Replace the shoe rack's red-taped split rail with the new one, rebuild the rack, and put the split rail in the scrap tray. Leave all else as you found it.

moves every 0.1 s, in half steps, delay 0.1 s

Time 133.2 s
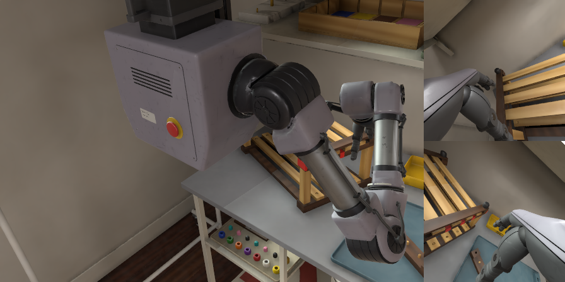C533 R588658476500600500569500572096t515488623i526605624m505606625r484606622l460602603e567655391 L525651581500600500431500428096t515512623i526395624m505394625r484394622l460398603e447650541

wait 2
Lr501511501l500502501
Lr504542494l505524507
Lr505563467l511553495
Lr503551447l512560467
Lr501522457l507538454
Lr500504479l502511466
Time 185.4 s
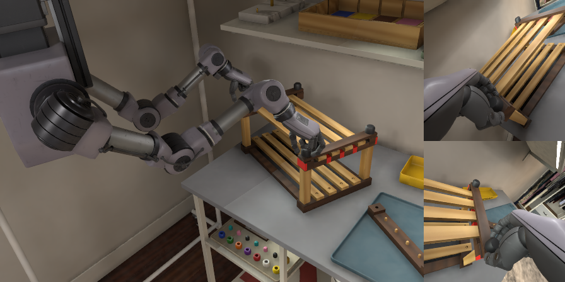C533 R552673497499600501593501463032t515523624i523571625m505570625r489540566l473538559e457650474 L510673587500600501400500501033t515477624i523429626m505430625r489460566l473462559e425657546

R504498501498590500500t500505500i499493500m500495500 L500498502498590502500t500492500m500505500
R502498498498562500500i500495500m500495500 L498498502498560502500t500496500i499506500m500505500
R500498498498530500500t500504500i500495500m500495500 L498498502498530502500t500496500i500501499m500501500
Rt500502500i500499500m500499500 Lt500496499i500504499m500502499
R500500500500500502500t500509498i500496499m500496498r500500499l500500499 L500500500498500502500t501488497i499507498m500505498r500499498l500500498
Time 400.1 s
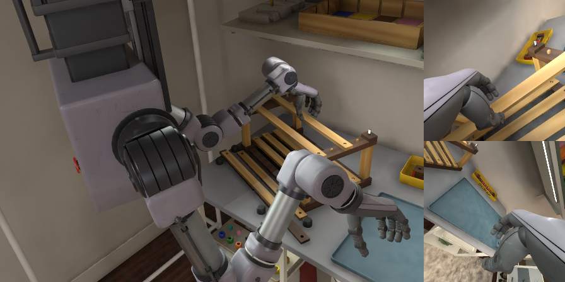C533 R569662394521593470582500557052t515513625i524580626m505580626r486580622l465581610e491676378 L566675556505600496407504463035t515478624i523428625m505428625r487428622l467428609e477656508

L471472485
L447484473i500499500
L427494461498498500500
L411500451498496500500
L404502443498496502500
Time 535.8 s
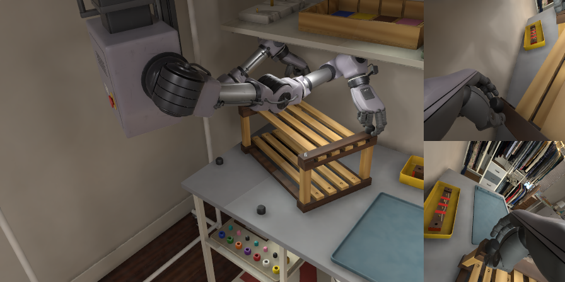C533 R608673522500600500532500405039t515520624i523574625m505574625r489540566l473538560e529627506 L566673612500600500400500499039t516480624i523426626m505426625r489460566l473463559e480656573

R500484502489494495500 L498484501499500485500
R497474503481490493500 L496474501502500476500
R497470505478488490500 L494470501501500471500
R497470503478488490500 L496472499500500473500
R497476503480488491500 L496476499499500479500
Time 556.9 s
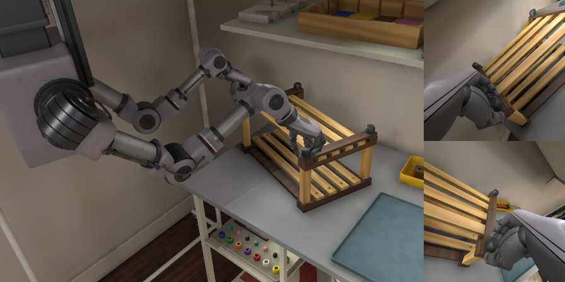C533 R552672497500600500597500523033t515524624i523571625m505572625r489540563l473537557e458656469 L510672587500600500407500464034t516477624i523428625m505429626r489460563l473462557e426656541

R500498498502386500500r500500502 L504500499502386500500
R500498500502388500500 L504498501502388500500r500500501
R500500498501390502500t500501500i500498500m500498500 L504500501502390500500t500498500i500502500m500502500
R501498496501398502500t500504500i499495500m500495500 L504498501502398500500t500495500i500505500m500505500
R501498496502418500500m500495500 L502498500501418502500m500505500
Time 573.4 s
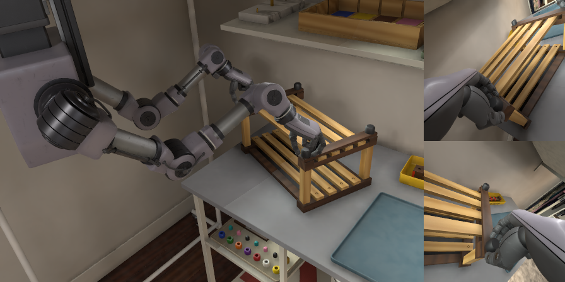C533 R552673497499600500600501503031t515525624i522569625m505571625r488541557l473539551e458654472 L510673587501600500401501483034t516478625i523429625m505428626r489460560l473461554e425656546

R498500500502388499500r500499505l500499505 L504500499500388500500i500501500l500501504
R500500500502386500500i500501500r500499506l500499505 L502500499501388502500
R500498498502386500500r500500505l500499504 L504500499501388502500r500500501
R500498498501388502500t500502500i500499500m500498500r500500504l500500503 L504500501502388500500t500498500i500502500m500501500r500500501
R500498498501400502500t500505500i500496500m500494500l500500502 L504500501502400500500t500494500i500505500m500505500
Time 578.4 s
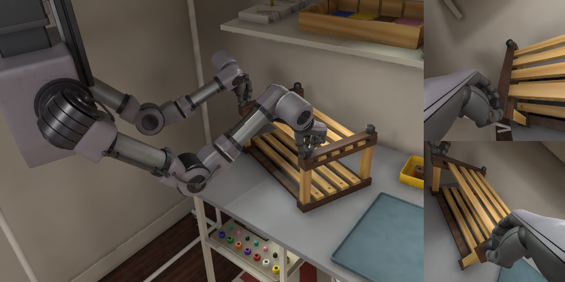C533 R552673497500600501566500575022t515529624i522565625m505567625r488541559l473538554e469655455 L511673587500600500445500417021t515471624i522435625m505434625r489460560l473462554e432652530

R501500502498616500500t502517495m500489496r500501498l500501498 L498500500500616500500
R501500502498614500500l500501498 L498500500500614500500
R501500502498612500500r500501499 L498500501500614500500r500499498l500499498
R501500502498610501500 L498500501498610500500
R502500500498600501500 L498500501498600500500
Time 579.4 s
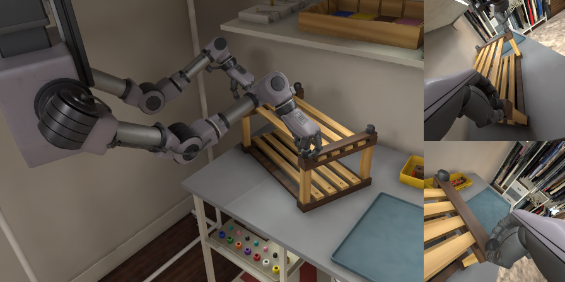C533 R553673497500600500575500434024t515528624i522566625m505568625r488542556l472539551e463645478 L510673587501600501417500556024t515473624i522434625m505433625r488458557l472461552e428647559

R498500500500464500500t500499500i500501500 L500500500498464500500t500501500i500499500m500499500
R498500500500430500500t500497500i500503500m500503500 L500500498500430502500t500503500i500497500m500497500
R499502498500404500500t500496500 L499502496500404502500i500497500
R499500498500392500500r500499501l500500501 L502500499500392500500
R499498498500388500500r500499505l500499504 L502500499500388498500
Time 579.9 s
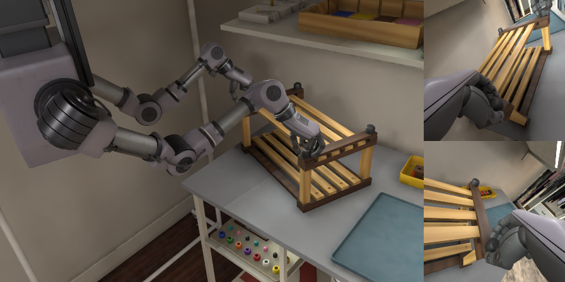C533 R552673497499600500598501482031t515525624i522569625m505571626r488542556l473539551e458652474 L510673587500600500400500504030t515476624i522431625m505430625r488458557l472461552e426654551

R499498498500388498500t500499500i500501500r500497506l500499505 L502500499500388500500r500501503l500501503
R500500498502388499500m500499500r500498506l500499505 L504500499502388500500t500501500i500499500r500501505l500501504
R500500498502386500500r500499505l500500504 L504500499502386500500m500499500r500502506l500501505
R500498498500388500500r500500504l500500503 L504500499502388500500r500501506l500501504
R500498500501390502500t500501500i500499500m500498500l500500502 L504498501502390500500t500498500i500501500m500501500r500500505l500501504
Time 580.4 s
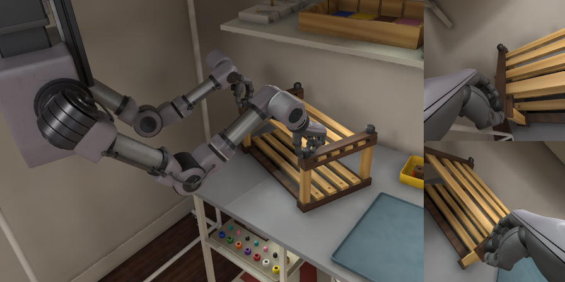C533 R552673496500600499565500576032t515523624i523570625m505571626r489540564l473538558e465657459 L511673587501600499446500416032t515477624i523430625m505430625r489460562l473462557e430654531

R500498498501400502500t500505500i500496500m500495500 L501498502502400500500t500495500i500505500m500505500
R501496496501418502500i499492500m500494500 L502498500502418500500i499508500m500509500r500500501
R498500500501450502500t500504500i500496500m500494500 L500500502500448502500t500496500i500504500m500505500
R500500498501478502500t500499500m500499500 L500500500500478502500t500499500i500500499m500500499
Rt500507498i500498499m500497498 L498500500t501492498i500501499m500501498r500500499l500500499
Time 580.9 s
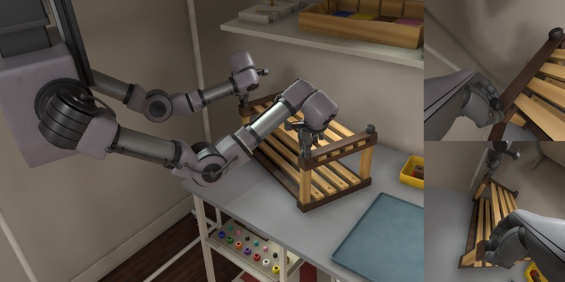C533 R552673496500600500500500600025t515526625i522566625m505565626r489540566l473538559e480645452 L511673587501600500514500401025t514474625i522435625m505435626r489460566l473463560e440642532

R499500498500506500500t501514496i500494498m500494497r500500497l500500497 L500500500500506500500t502485496i500505499m500505498r500500497l500500497
R498500500500536500500t502519495i499491498m500491496 L500500500500536500500t502481494i499509498m500508497
R500500502500570500500t502517495m500490496r500500497 L498500500500570500500t502483495r500500497l500500497
R499500504500596500500r500500497l500500498 L499500498500596500500t502483495i499509498m500508498r500500497l500500498
R499500504500608500500i499491497l500500498 L498500500500606500500l500500498
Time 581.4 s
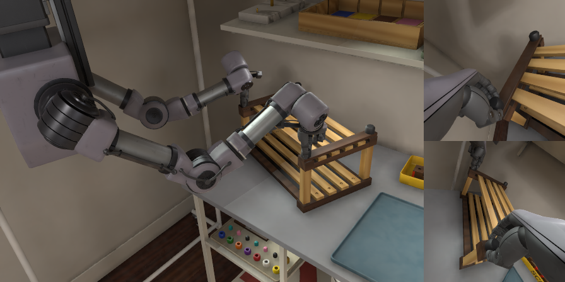C533 R552673496500600500532500595022t514529624i522566625m505566625r489540563l473538556e476650452 L511673587500600500481500402022t515471624i522434625m505435624r489460563l473463556e436646530

R500500502500614500500r500500497l500500498 L498500500502612500500r500500497l500500498
R500500502498614500500r500501497l500501498 L498500500502614500500r500499497l500499498
R501500502498616500500 L498500500500614500500
R501500502498612500500r500501498l500501498 L498500501500612500500r500499498l500499498
R501500502498612500500 L498500500500612500500
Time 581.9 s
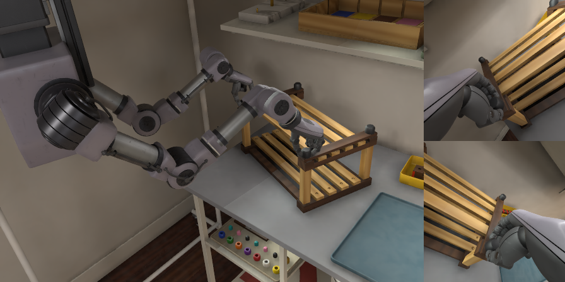C533 R552673497499600501598501520022t514529624i522565625m505565625r488541558l473539553e460657466 L511673587500600501406500466022t515471624i522434625m505435625r488459558l473462553e427656537

R501500502498610500500r500501498l500501498 L498500501500610502500i499509497m500507497r500499498l500499498
R501500502498602500500 L498500501498602501500
R502498500498586500500t502512497i499493499m500493498 L498500501498584501500t501487497i499507498m500506498
R500498500498552500500t501504499i500498499m500498499r500500501 L498500500498550501500t500495499i500502500m500502500r500500501
R500500500498522500500t500499500i500501500m500501500r500499501l500499501 L498500500498522500500t500501500i500499500m500499500r500501501l500501501
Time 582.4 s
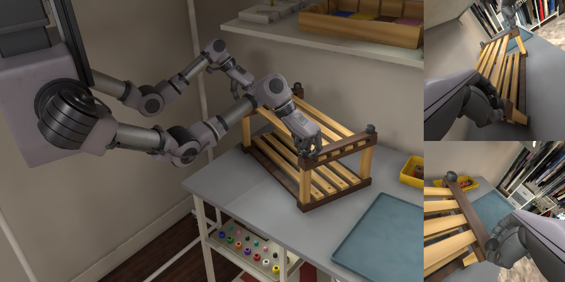C533 R553673497500600501578501438022t514528624i522566625m505566625r488542556l472540551e462647477 L511673587501600501414500551022t515472624i522434625m505435625r488458556l472461551e427649557

hold
R500500500500496500500i500501500m500501500 L498500500500496502500t500501500i500499500m500499500
R500500500500466500500t500499500i500501500 L500500500500464502500i500499500m500499500
R498500500500430502500t500498500i500503500m500503500 L500502498500430500500t500503500i500497500m500497500
R497502497500404502500t500497500i500502500 L499504496500404500500t500503500
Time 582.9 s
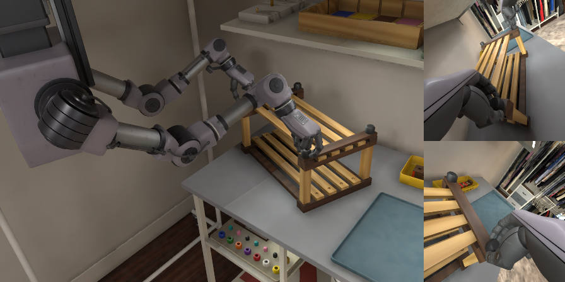C533 R553673497500600500585500447027t514526624i522568625m505568625r488541557l473539552e462647477 L511673587500600500408500540027t515474624i522432625m505433626r488459557l473462552e428649558

R499500498500392500500t500498500 L501500496500392500500
R499498498500388498500t501499500i500501500m500501500r500499504l500499503 L502498499500388500500t500501500
R499498498500386498500t501499500r500499506l500499505 L502500500500386500500m500499500r500500502l500500502
R499500498502388500500i500501500r500499506l500499505 L504500501502386500500r500501505l500501504
R500500500502388500500r500500505l500500504 L504500501502386500500r500501506l500501505
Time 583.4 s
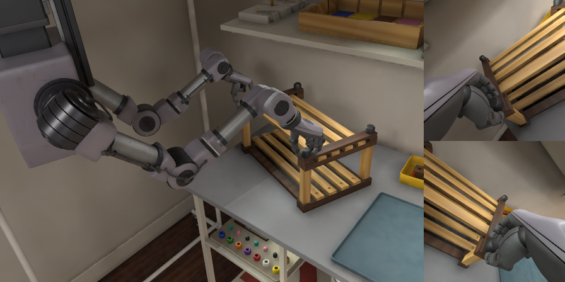C533 R552673497500600499590500544031t515524624i523570625m505570625r489540562l473538556e460657466 L510673587500600499417500445032t515477624i523430625m505430625r488459558l473462553e427656537

R500498498502388500500 L504498499502388500500r500501506l500500505
R500498498502388500500t500501500i500499500m500498500l500500502 L504498501502388500500t500499500i500502500m500502500r500500504l500500504
R501498496501400502500t500504500i500495500m500495500r500500501 L504498501502400500500t500495500i500505500m500505500
R500498498501416502500t500508500i499492500m500495500 L501498502502416500500m500505500r500500501
R500498498501452502500t500503501i500496500m500495500 L500498502502450500500t500496500i500505500m500506500
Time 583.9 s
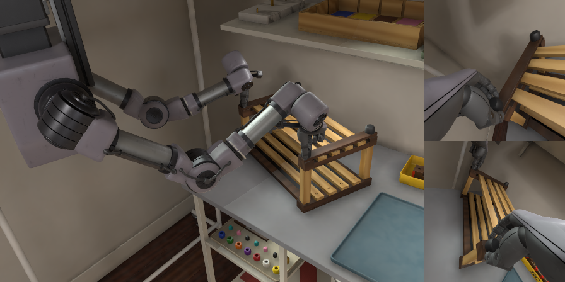C533 R552673496501600500515500599027t515526624i522568625m505567626r489540566l473538560e476650452 L511673587501600500498500400027t515474624i522433625m505432626r489460565l473463560e437646530

R499500498501484502500t500498500i500498500m500494500 Lt500501500i500501500m500502499
R498502500t501505499i500497499m500497499l500500499 Lt501493498i500503499m500503498r500500499l500500499
Rt501513496i499494498m500495497r500500497l500500497 Lt502485496i500506498m500506497r500500497l500500497
Rt502519494i499492497m500493496 Lt502480494i499509497m500508497
R498500500500506500500t501513497i500494499m500495498r500500497 L500500500500506500500t502482495r500500497l500500497
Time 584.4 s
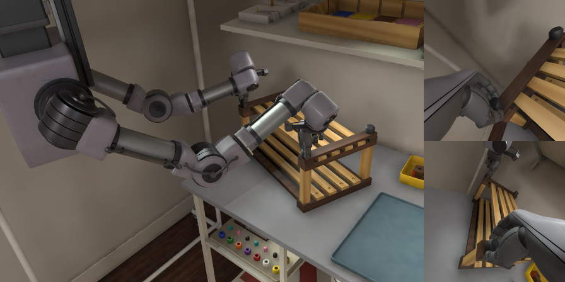C533 R552673496500600501501499600023t515527624i522565625m505565625r489540564l473538558e481645451 L511673587501600500513500401022t515472624i522434625m505435625r489460564l473463558e440642532

R498500500498532500500t502511498r500500497l500500498 L500500500500532500500i499510497m500508497r500500497l500500498
R498500501498564500500m500494498r500500497l500500498 L500500498500564500500l500500498
R498502501500592500500t502511497i499493498r500500497l500500498 L499500498500592500500r500500497l500500498
R500502502500608500500t502513496m500493497r500501497l500500498 L498500500500608500500r500499497l500500498
R500502502500614500500t503515496i499492498m500492497l500501498 L498500500502612500500
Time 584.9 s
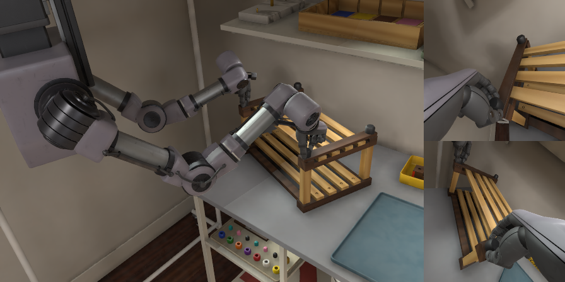C533 R552673496500600500550500586022t514528624i522565625m505565625r489540560l473538555e473653453 L511673587501600500462500408022t515472624i522435625m505435625r489460560l473463554e434649529

R500500502500614500500t503517495i499491497m500491496r500501498l500501498 L498500500502612500500r500499498l500499498
R500500502498612500500r500501498l500501498 L498500500500612500500
R500502502498614500500 L496500501500614500500
R501500502498614500500m500492497r500501499l500501499 L496500501500614500500r500499499l500499499
R501500502498612500500 L498500501500612500500
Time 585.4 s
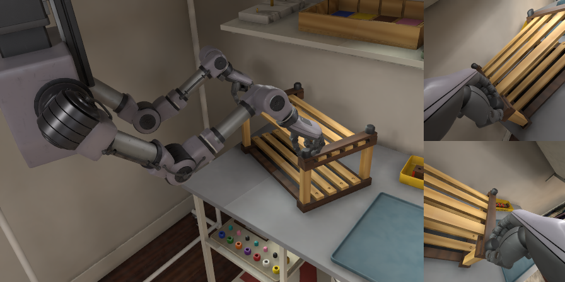C533 R552673497499600501600501499022t515528624i522565625m505565625r488542557l473539552e458656469 L511673587500600501401500487022t515471624i522435625m505435625r488459557l473462552e426656541

R501500502498598500500 L498500501498598501500
R502500500498584500500t502512497i499493498m500494498r500501499l500501499 L498500501498584501500t501487496i499507498m500506498r500499499
R502500500498552500500t501504499i500498499m500498499r500501500l500500499 L498500500498552500500t500496499i500502499m500502499r500499500
R500500500498522501500t500499500i500501500m500501500r500499500l500499500 L498500500498522500500t500501500i500499500m500499500r500501500
Rr500499501l500499501 L498500500r500501501
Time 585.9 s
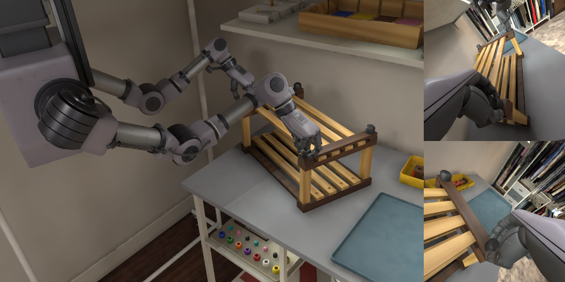C533 R553673497500600501576500435023t514527624i522566625m505566625r488543556l472540551e462646478 L510673587501600501416500554023t515472624i522434625m505435625r488457556l472461551e428648558

R500500500500496500500i500501500m500501500 L500500500500496502500t500501500m500499500
R498500500500466500500t500499500i500501500 L500500500500466500500t500501500i500499500
R498500500500430500500t500497500i500503500m500503500 L500500498500430500500t500503500i500497500m500497500
R497502497500406500500i500503500m500503500 L499502496498406500500t500503500
R499500498500392500500m500503500 L503500497498392500500t500502500l500500501
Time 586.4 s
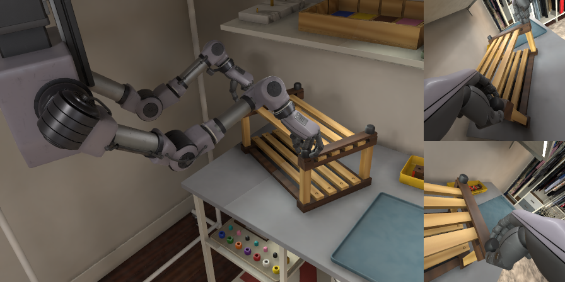C533 R552673497499600500593501463029t514525624i522569625m505569625r488542557l473539552e460649476 L510673587500600500403500524029t515475624i522431625m505432625r488458557l472461551e426652555

R499498498500388500500r500500501l500500501 L502500499500386500500m500499500r500501504l500501504
R500498498500386498500r500499505l500499504 L504500501502384500500m500499500r500501505l500502505
R500500498500388498500t501499500r500498506l500499505 L504500501502388500500i500499500r500501506l500501505
R500500500502386500500r500499506l500499505 L502500500502388500500t500501500r500501505l500500504
R500498498501386502500r500500504l500499504 L504498499502388500500r500501504l500500503
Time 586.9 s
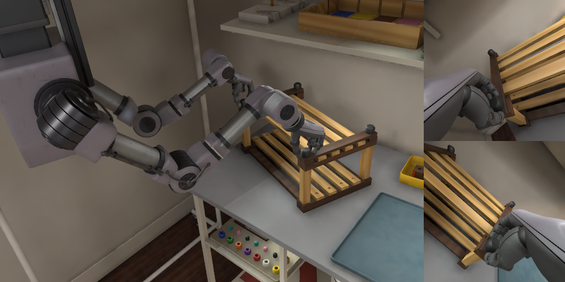C533 R552673497500600499579500561032t515523624i523570625m505571625r489540562l473538556e462657462 L511673587500600499430500429032t515477624i523429625m505430625r489460563l473462557e428655534

R499498496501390502500t500501500i500499500m500498500r500500503 L504498499502390500500t500499500i500502500m500502500r500500503
R500498498502400500500t500505500i500495500m500495500r500500502 L504498501502398500500t500495500i499505500m500505500
R500498498502418500500t500508500 L501498502502416500500t500492500i499506500
R500500498501448502500t500504500i500496500m500495500 L499498504502448500500t500496500m500505500
R500500498500478502500t500498500i500495500m500495500 L500500502500478500500t500501500i500505500m500499500
